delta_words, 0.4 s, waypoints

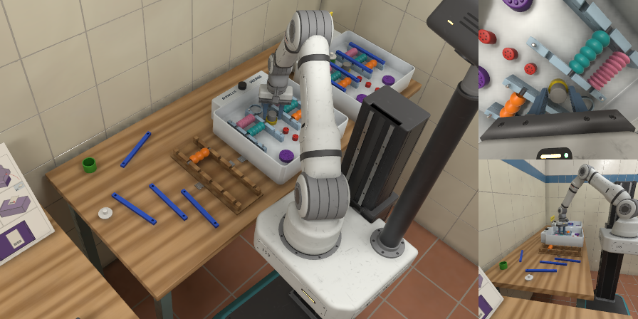R 197 1187 1265, 0 100 0, -100 0 3, 41. Base. Camera 1255, 5 75 66, 100 -7 0

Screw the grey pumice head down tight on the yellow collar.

R left 1 near 1 ccw 52 B500500500
